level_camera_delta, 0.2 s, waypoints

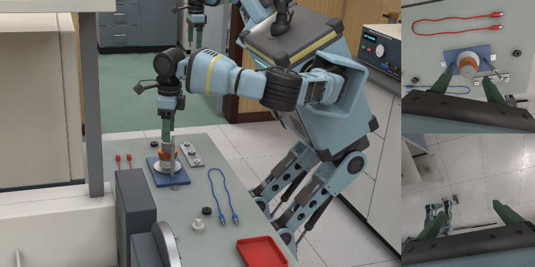R -5 501 2011, 0 100 0, -30 0 95, 110. L -68 585 1278, 0 100 0, 9 0 100, 68. Base. Camera 716, 2 42 91, 100 -4 0

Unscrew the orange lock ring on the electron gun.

R500500500 L500517501500500500500 B500500500
